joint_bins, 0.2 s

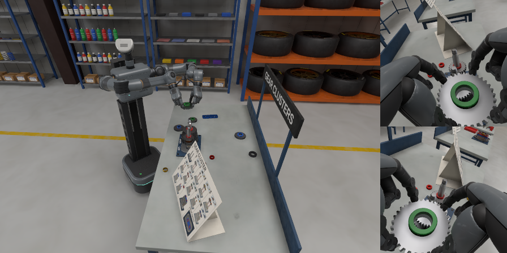R joints 103 22 -80 105 64 -95 146, 503 177 1122, 17 31 -93, 83 -56 -4, 43, tips 10 6 123, 27 86 125, 6 45 63, -14 43 56. L joints 27 87 -13 122 98 -61 32, 532 241 1123, -14 -34 -93, -96 29 4, 42, tips 12 -8 124, 27 -88 125, 6 -44 64, -14 -42 56. Torso joints 687. Base. Camera 1617 -556 1881, -66 48 -58, 59 81 0

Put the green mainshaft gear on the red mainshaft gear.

128 128 128 129 128 127 129 73 128 128 128 128 128 128 128 128 128 128 128 128 126 130 130 129 129 129 128 72 128 128 128 128 128 128 128 128 128 128 128 128 128 128 128 128
